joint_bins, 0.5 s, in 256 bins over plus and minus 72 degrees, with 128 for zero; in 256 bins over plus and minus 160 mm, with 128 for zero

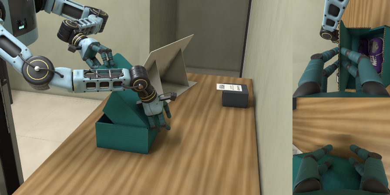R joints 48 15 -36 51 50 -62 106, 664 -145 86, 36 35 -86, 1 -93 -37, 40, tips 19 -28 131, 19 28 131, -19 28 131, -19 -28 131. L joints 67 20 -91 122 5 -75 88, 457 -101 279, 78 -45 -44, -46 7 -88, 0, tips 18 4 129, 19 -9 131, -19 -6 130, -19 7 130. Torso joints 762. Base. Camera 709 -1193 636, -9 91 -40, 99 11 1

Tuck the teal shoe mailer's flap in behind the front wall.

129 127 128 126 128 129 127 91 128 128 128 128 128 128 128 128 128 128 128 128 118 128 113 124 91 129 138 1 128 128 128 128 129 126 128 130 125 128 127 126 128 128 128 128
